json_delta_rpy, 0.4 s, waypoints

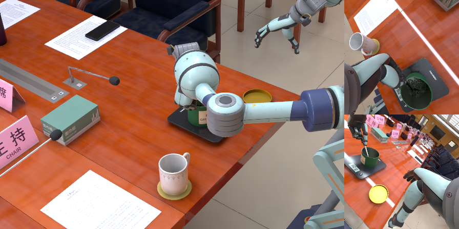R 465 -73 965, -1 0 -100, 97 26 -1, 96, tips 15 -21 117, 21 115 119, 4 116 120, -13 115 117. L 583 249 882, -2 -60 -80, 3 -80 60, 0, tips 16 -41 124, 19 -52 125, 7 -45 63, -10 -44 56. Camera -331 1417 2041, 51 -59 -63, -78 -62 -5

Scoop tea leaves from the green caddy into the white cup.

{"right": {"position": {"x": -0.1, "y": -0.2, "z": 0.2}, "thumb": {"thumb_x": -0.3, "thumb_y": -0.8, "thumb_z": 0.1}, "index": {"index_x": -0.1, "index_y": 0.4, "index_z": 0.1}, "ring": {"ring_x": 0.1, "ring_y": -0.8, "ring_z": 0.6}}, "left": {"position": {"x": 3.6, "y": 16.4, "z": 3.4}, "rotation": {"roll": -12.2, "pitch": 1.8, "yaw": -0.2}, "thumb": {"thumb_x": 3.7, "thumb_y": -18.4, "thumb_z": -7.3}, "index": {"index_x": 1.1, "index_y": 18.2, "index_z": -8.3}, "ring": {"ring_x": 0.0, "ring_y": -0.1, "ring_z": 0.0}}}
